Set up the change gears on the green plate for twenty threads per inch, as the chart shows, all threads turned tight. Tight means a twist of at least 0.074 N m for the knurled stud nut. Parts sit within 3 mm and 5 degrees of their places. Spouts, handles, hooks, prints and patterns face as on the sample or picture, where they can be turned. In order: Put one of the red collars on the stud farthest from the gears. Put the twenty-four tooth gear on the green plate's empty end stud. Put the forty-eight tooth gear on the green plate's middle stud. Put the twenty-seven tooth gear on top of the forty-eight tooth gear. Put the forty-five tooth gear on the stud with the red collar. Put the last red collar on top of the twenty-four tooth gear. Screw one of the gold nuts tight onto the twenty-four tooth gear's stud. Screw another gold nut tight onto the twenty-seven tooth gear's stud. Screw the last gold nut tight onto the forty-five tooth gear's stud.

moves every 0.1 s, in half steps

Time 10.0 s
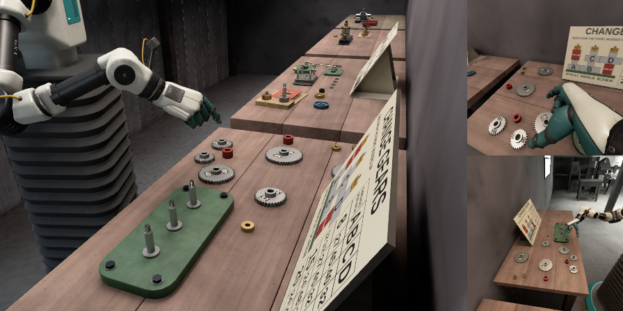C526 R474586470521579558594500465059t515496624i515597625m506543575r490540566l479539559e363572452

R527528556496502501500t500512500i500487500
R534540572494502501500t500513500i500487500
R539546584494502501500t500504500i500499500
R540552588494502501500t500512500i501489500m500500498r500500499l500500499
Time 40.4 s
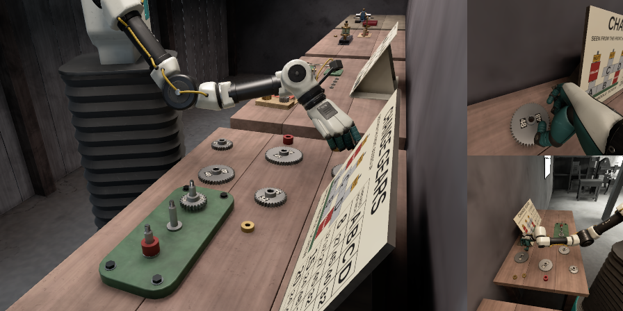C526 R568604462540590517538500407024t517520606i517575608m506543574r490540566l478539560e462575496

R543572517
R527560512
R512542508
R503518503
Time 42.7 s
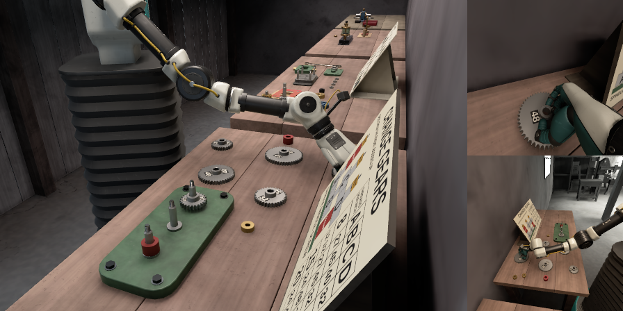C526 R576625464541590517538500408015t517525606i518567608m506543574r490540566l478539560e469571502

Rt500503500i500501500
Rt500503500
Rt500503499i501495498
Rt501511496i503486494m500500497r500500497l501500498
Rt502519492i504479489
Rt501516494i503483492m500500497r500500497l501500497
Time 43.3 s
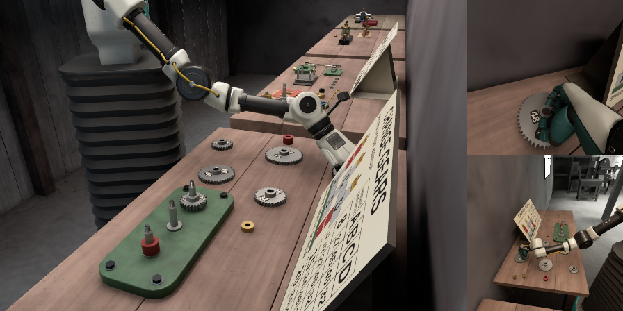C526 R576625464541590517538500408013t518527606i518565607m506544572r490540564l479539558e469571502

Rt501517493i503483491m500500497r500500497l501500497
Rt501513495i502487493m500500497r500500497
R498492502t500512495m500500497r500500497l500500498
R498482500t501514494i500484491m500500497r500500497l500500498
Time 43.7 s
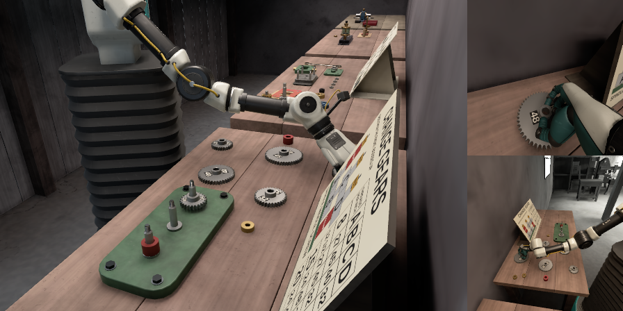C526 R576625465541590517538500408012t517527606i518566608m506544568r490540561l479539555e469571502

R488472501t501510496i501488494m500500497l500500498
R475460497498504498500t501509496i502489495m500500497r500501497l500501498
R454448498498510498500t502512494i503487493m500500497l500501498
R434438496500514498500t502514493i503485491m500501498
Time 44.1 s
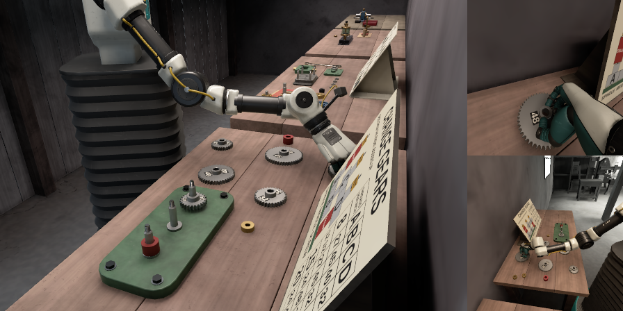C526 R572621464541590515536500407012t517527607i517565608m506544564r490541558l479540553e464575501

R419442495500516498500t502517491i503483489m500501498r499501499l500501499
R410446493500520498500t503519490i504481488m500501499l500501499
R410450491500522500500t503521489i505479487r500501499
R415448484500524500500r500501499l500501499
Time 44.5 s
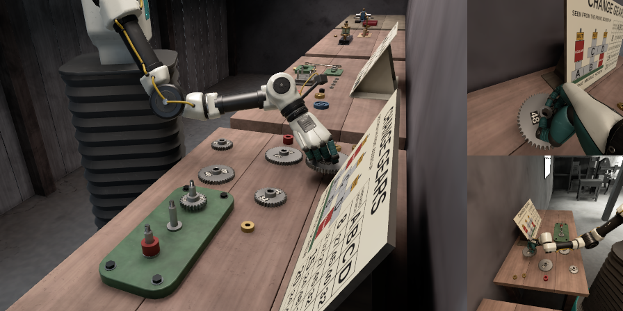C526 R555613462543590510524500403013t517527607i517565608m506545563r490542557l478541551e449582496

R422442472500526500500t503524487i505477486r500502499
R430438462500530500500
R443434453500530500500
R453434447500530500500
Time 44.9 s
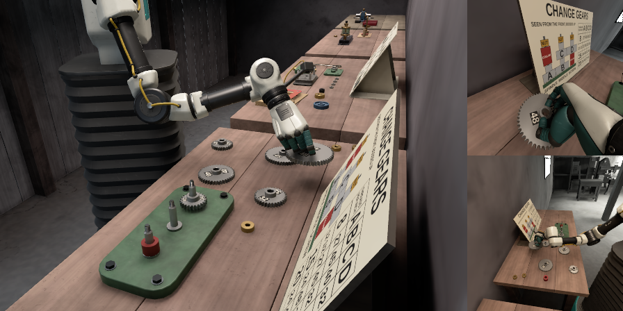C526 R542603455544590502505500400012t517527607i518565609m506545563r490543556l478542551e442582488

R466440446498528500500
R475444452498526500500
R484456465500520500500
R490464474500514500500
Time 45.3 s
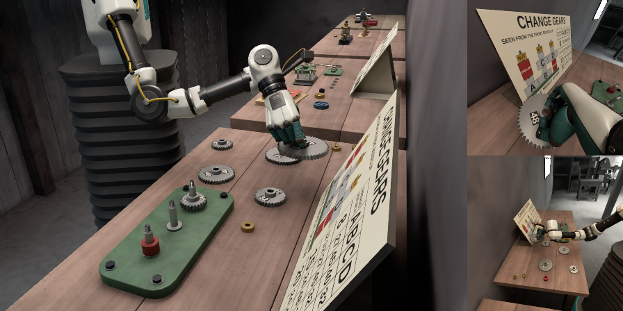C526 R537594445544590495488500401012t517527608i518565609m506545563r490543556l478542551e443579481

R492476483500508500500
hold
hold
hold
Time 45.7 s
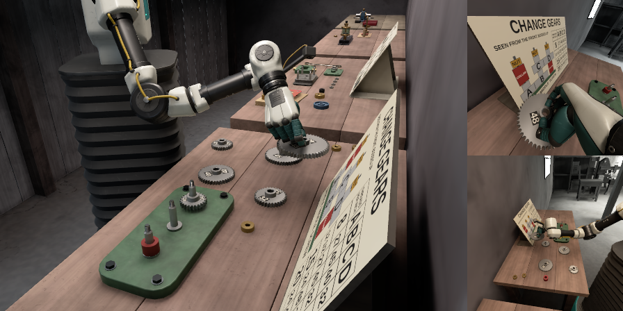C526 R536593443544590493485500401012t517527608i518565609m506545563r490543556l478542551e443577479

B499500499
B496504490
B489511474
B482519456
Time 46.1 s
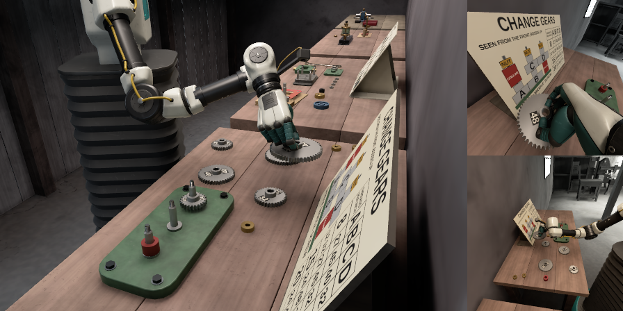C526 R529594439543590492480500402012t517527608i518565609m506545563r490543556l478542551e439577480

B476525442
B473528434
B473528434
B476524441
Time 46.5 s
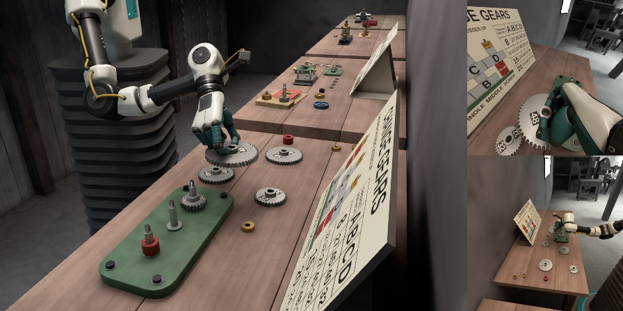C526 R495592432542590484465500406012t517527608i518565609m506545563r490543556l478542551e412577486

B481519453
B489512471
hold
hold
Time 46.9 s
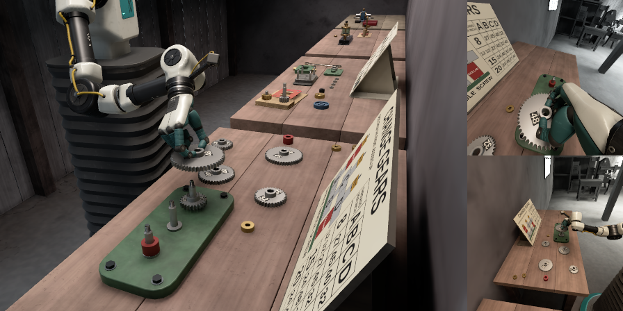C526 R478592429540590481456500410012t517527608i518565609m506545563r490543556l478542551e400577491

hold
hold
hold
hold
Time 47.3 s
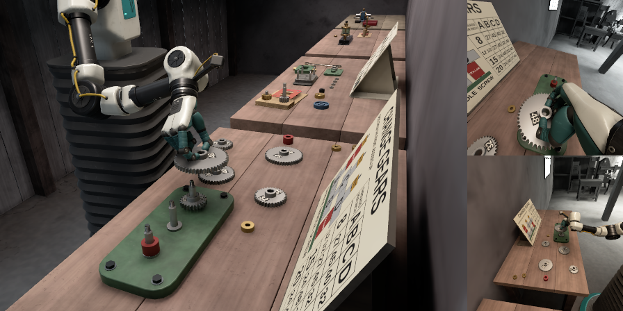C526 R479593429540590481456500410012t517527608i518565609m506545563r490543556l478542551e400577491

hold
hold
hold
hold
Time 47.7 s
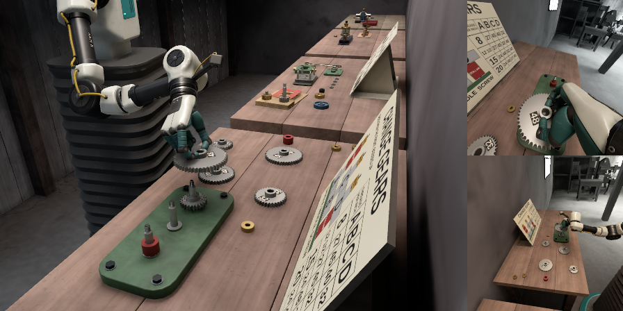C526 R478593429540590481456500410012t517527608i518565609m506545563r490543556l478542551e400577491

hold
R494484499500502500500
R490480492500506500500
R483482479500510500500
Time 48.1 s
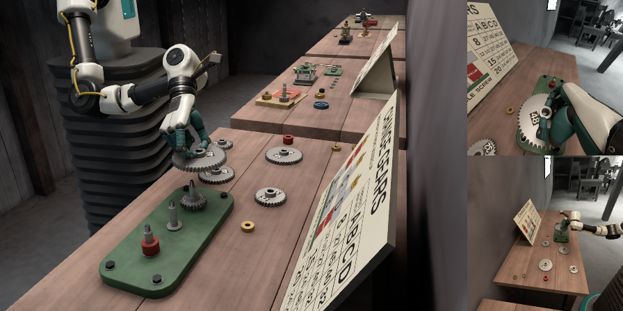C526 R478592428539590480454500411012t517527608i518565609m506545563r490543556l478542551e400577491

R476490464500516500500
R468500448500524500500
R464504438500528500500t505524486i505477484
R461510433500530500500
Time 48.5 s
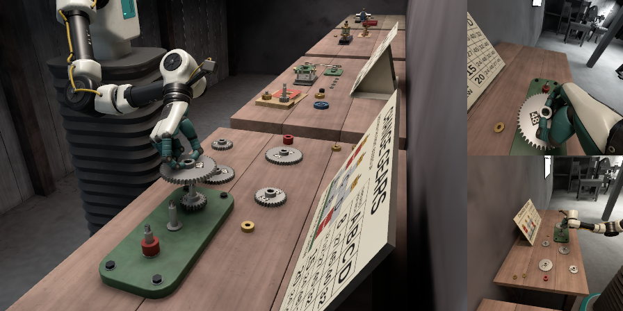C526 R472594417536590475441501419013t517527608i517565609m506545563r490543556l478542551e400573486

R461510435498530500500
R465512444498526500500
R470512457500522500500
R480512474500514500500
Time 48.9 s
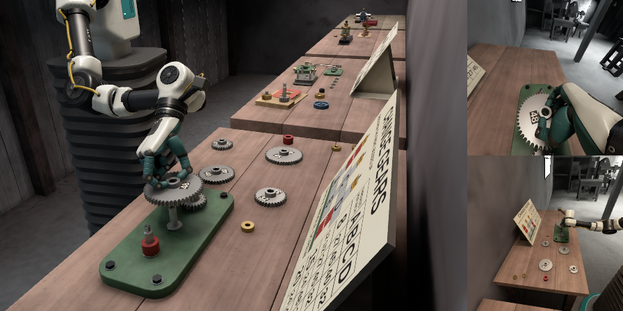C526 R466598405531590469428501430013t518527608i517565609m506545563r490543556l478542551e402570483

R487510487500508500500
hold
hold
hold
hold
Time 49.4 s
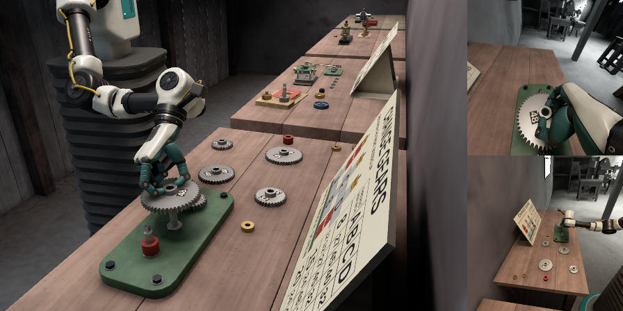C526 R465600404530590468427500432013t518527608i517565609m506545563r490543556l478542551e403570483

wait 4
R497488505
hold
hold
hold
R497498505
R497506505
R497512505
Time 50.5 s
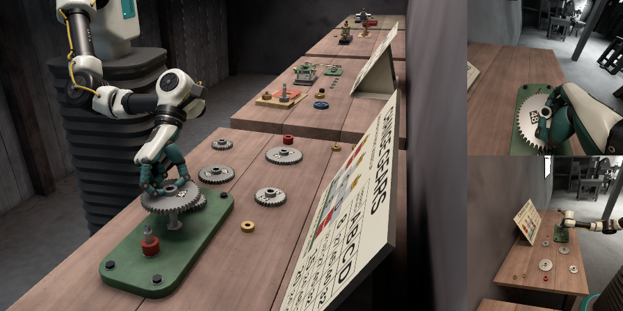C526 R465601404530590468427500432013t518527608i517565609m506545563r490543556l478542551e403570483

R497512505
R497512505
R497514505
R499514504
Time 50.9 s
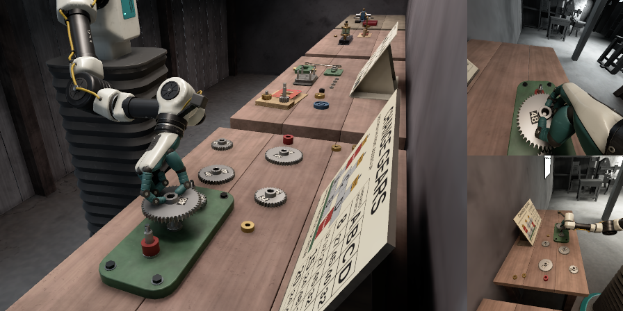C526 R465606404530590468427500432013t518527608i517565609m506545563r490543556l478542551e403571484

R499516504
R497520505
R498520502t502524486
R497520505
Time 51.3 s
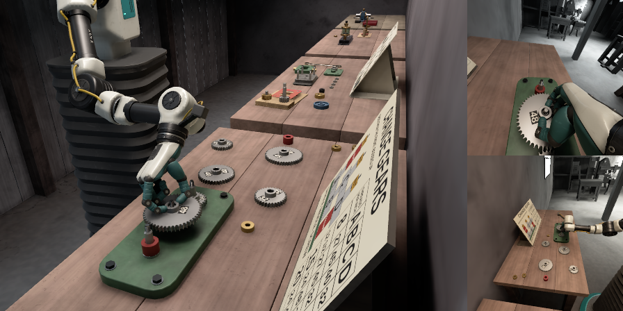C526 R465611404530590468427500432013t518527608i517565609m506545563r490543556l478542551e404572486

R499514504500502498500
R497508505500508500500
R499500504500516500500
R499496504498520500500
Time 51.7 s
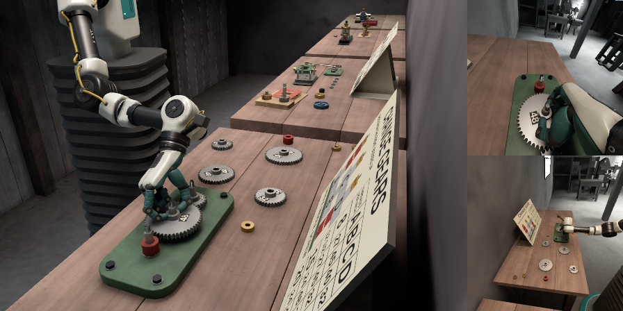C526 R465615404529590468425500434013t518527608i517565609m506545563r490543556l478542551e407573488

R499496504500520500500
R497498505500514500500
R499502504
R497502505
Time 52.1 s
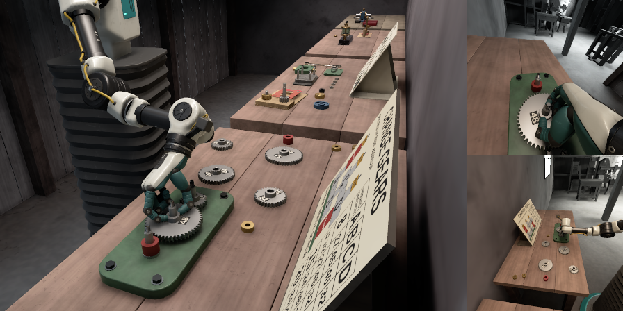C526 R465617404525590464418500443012t517527608i517565609m506545563r490543556l478542551e412572489

R498500502
hold
hold
hold
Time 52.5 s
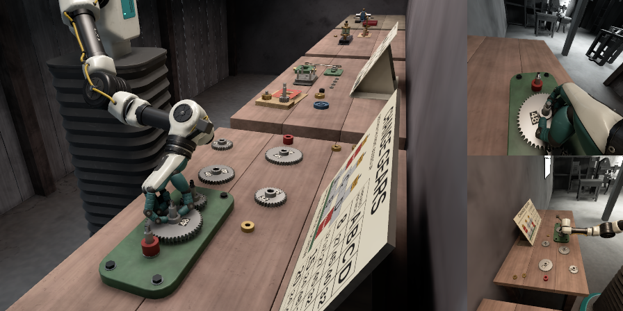C526 R465617404525590464418500443013t518527608i517565609m506545563r490543556l478542551e412572489

R498500502t501513494i502487494
Rt499500500i500499500
R498498502t500498500i500502500
Rt500495501i500504500
Rt499491500i499511499m500499503r500499502l500499501
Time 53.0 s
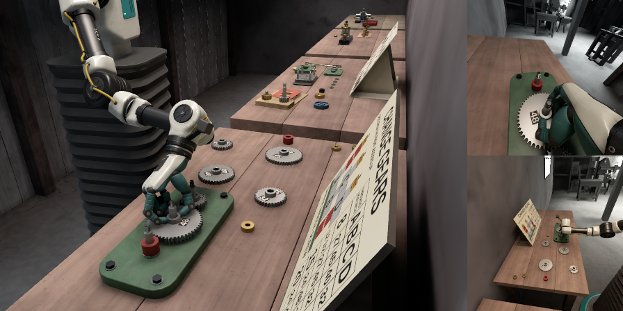C526 R465617404525590464418500443016t517525608i517567609m506545563r490543556l478542551e412572489

R497494503t499490500i499510499m500499506r500496504l501497503
R497484503t499496499i499506499r500499505l500499504
R499470504t500501498i500500499m500500506r500499503l500499503
R498448502m500500506r500501505l501500506
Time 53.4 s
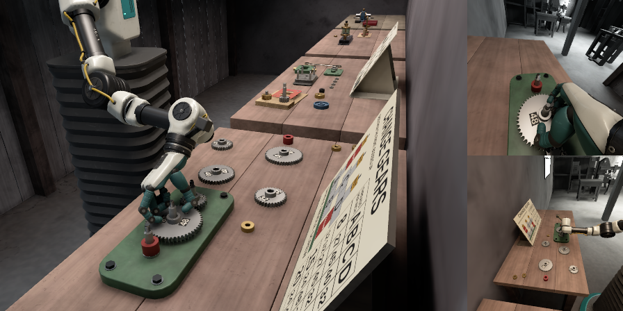C526 R465615404525590464418500443027t516518607i516576608m506544569r490541560l478540554e412571488

R499432506500498500500
R501432524500486500500
R506446546500474500500m500500501r500500502
R507468562500464500500
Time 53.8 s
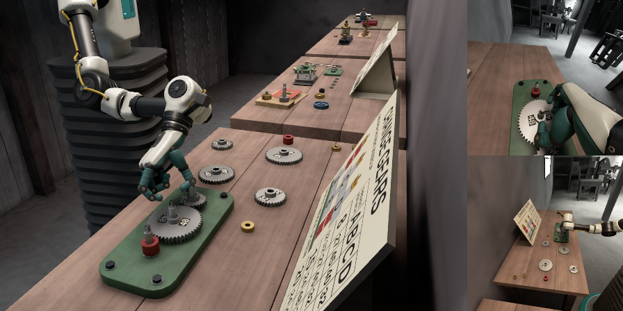C526 R465604408528590466423500436025t517519606i516575608m506544574r490541565l479540559e405572486

R510484565500462500500r500499501
R511498569500460500500r500499501
R511504569500458500500
R511506569500458500500
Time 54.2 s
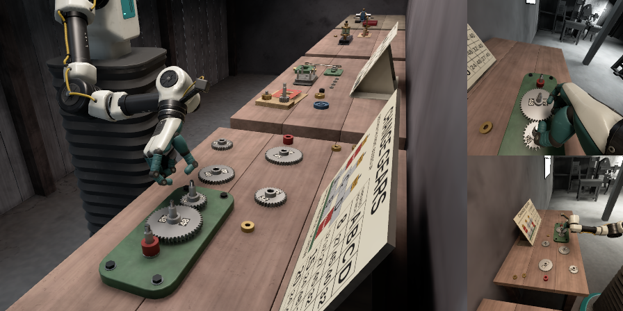C526 R467603419535590473439500421025t517519606i516575608m506544574r490540566l479540559e394576489

R511506569500458500500
R513506569500460498500
R513508569500460500500
R513508569500460500500
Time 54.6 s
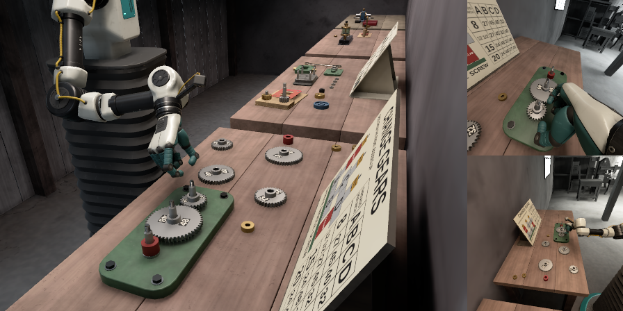C526 R470604433541590484463500407025t517519606i516575608m506544574r490540566l479540559e384579492

R513508569500458500500
R513508569500458500500
R513506569500460500500
R513506569500460500500
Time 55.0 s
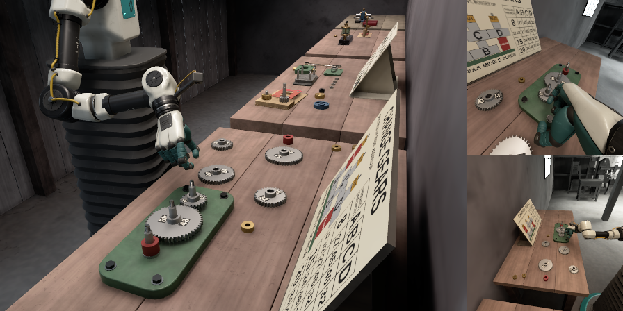C526 R473607448544590497494499400025t517519606i516575608m506544574r490540566l479540559e377581496

R513506569500458500500
R513506569500458500500
R513508569502458500500
R513508569502460500500
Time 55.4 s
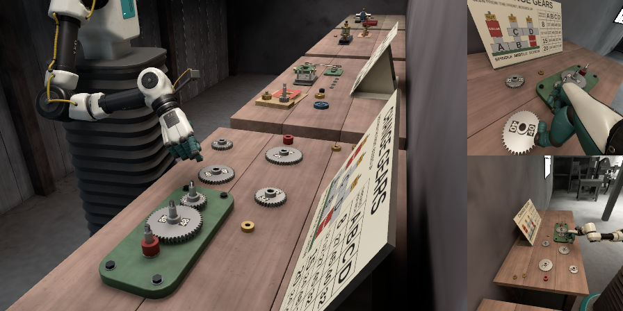C526 R475608462543590509521500402025t517519606i516575608m506544574r490540566l479540559e372583501

R515508568500460500500
R515508570500458500500
R515508568500458500500
R515506568500458500500
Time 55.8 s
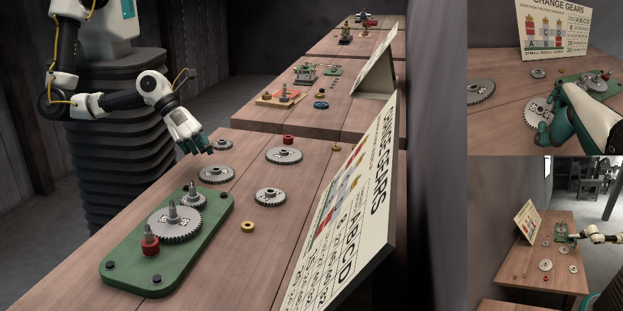C526 R477610473539590519544500410025t517519606i516575608m506544574r490540566l479540559e370585506

R513508569500460500500
R513508569500460500500
R513508569502460500500
R515506570500458500500
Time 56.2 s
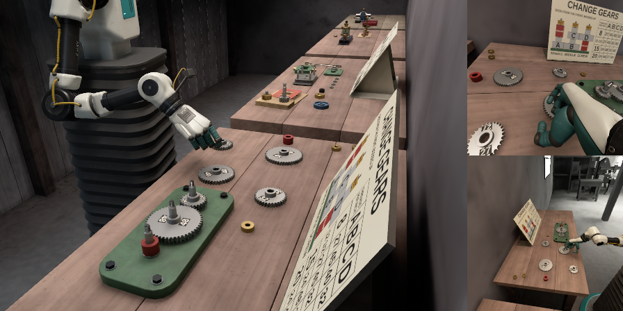C526 R479612489532590530569500428025t517519606i516575608m506544574r490540566l479540559e371587512

R515506568500458500500
R515506568500458500500
R515508568500460500500
R515510568500460500500
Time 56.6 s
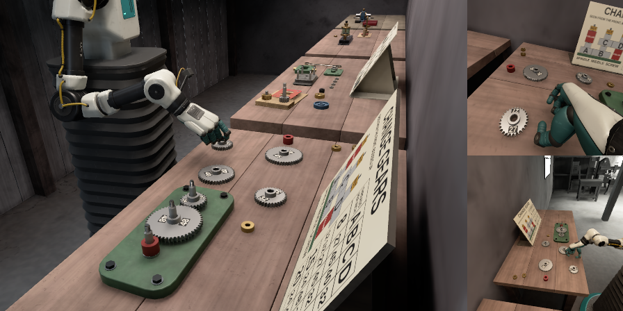C526 R482614502523590537586499449025t517519606i516575608m506544574r490540566l479540559e374590518

R515510568500460500500
R514512563500462500500
R512514557500466500500
R509516541500476500500
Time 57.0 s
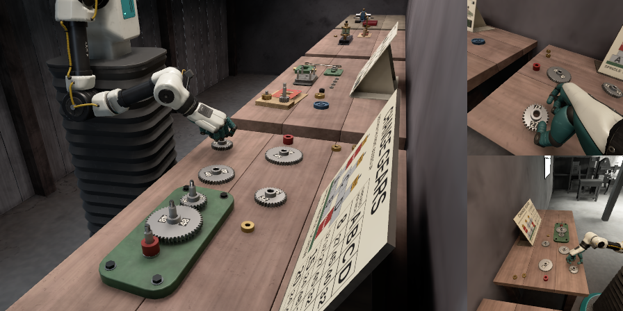C526 R483617513514590541595499470025t517519606i516575608m506544574r490540566l479540559e380591524

R506514525500486500500
R503510514502492500500
hold
R500498502500500500500
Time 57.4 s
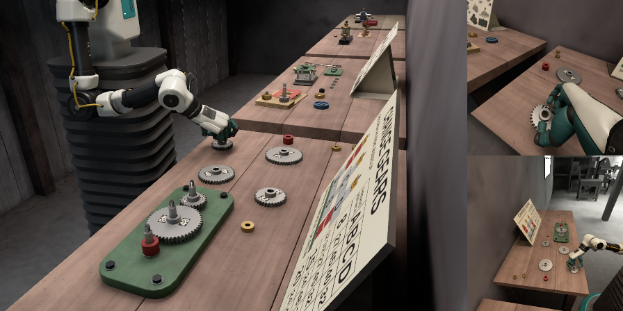C526 R484619518510590543598499480025t517519606i516575608m506544574r490540566l479540559e381592526

hold
hold
hold
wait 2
R502500500
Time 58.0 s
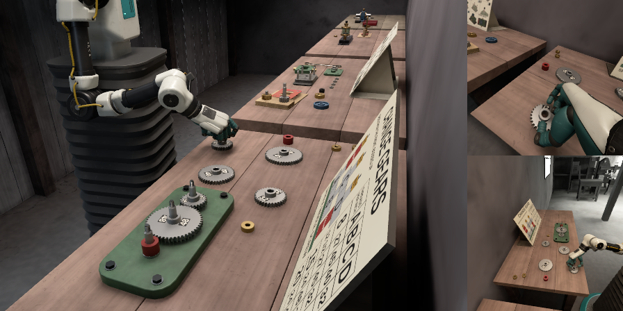C526 R484619518510590543598499479025t517519606i516575608m506544574r490540566l479540559e381592526

hold
R502500500
hold
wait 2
R505510503500500502500
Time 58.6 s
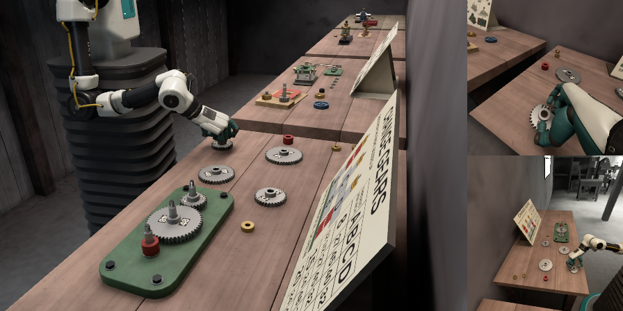C526 R484620517510590543598499479025t517519606i516575608m506544574r490540566l479540559e381592526

R507522505
R507528505
R503524503
R500514502
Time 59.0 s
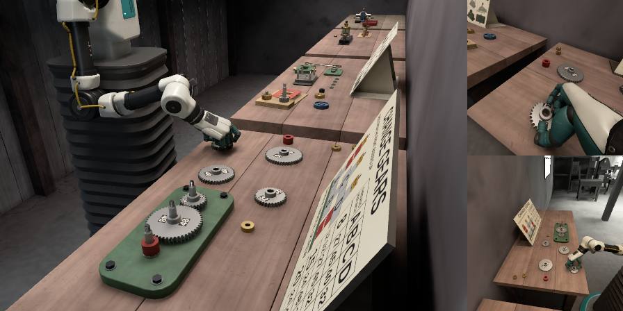C526 R486624518509590543598500479025t517519606i516575608m506544574r490540566l479540559e382592527

R498506502
hold
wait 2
Rt500504500i500495500
hold
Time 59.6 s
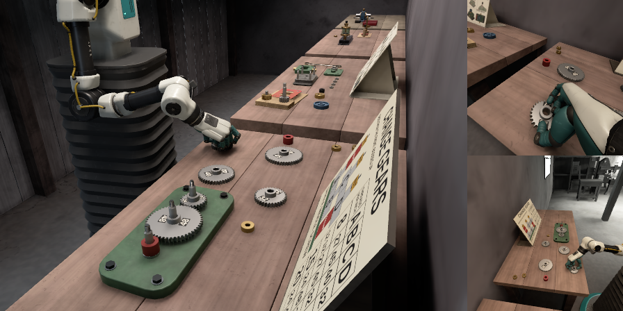C526 R485625518509590543598500479024t517520606i517574607m506544574r490540566l479540559e382592527

hold
Ri501495500
hold
Rt500503500i501495500
